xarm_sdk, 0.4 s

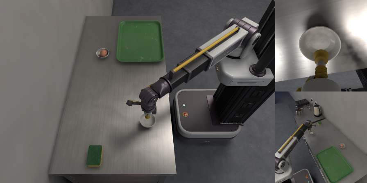R 579 433 59, 0 0 -100, 0 -100 0, 40. Camera 616 907 990, 1 -56 -83, -100 0 -1
arm.set_servo_cartesian([578.9, 433.1, 59.4, 180.0, 0.0, 0.1])
arm.set_gripper_position(850)

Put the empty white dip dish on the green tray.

arm.set_servo_cartesian([576.0, 435.4, 59.5, 180.0, 0.0, 0.0])
